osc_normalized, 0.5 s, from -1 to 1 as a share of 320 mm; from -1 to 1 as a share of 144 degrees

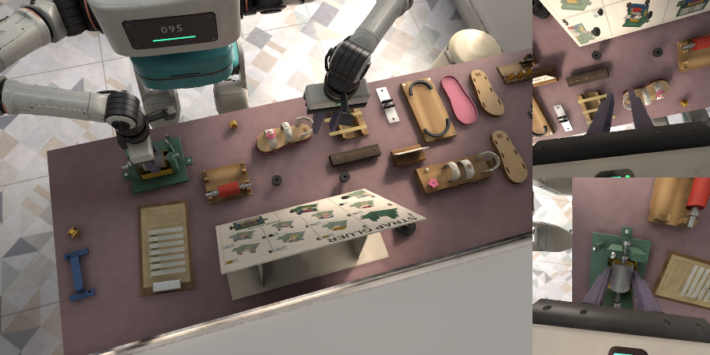R 360 -110 59, 0 0 -100, 100 10 0, 43. L 379 329 161, 0 0 -100, 0 -100 0, 32. Base. Camera 776 85 999, -32 9 -94, 16 99 4

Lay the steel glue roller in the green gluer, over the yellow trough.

[-0.003, 0.000, 0.009, 0.000, 0.000, 0.000, 0.16, -0.127, -0.246, -0.066, -0.001, 0.000, 0.031, 0.51, 0.000, 0.000, 0.000]
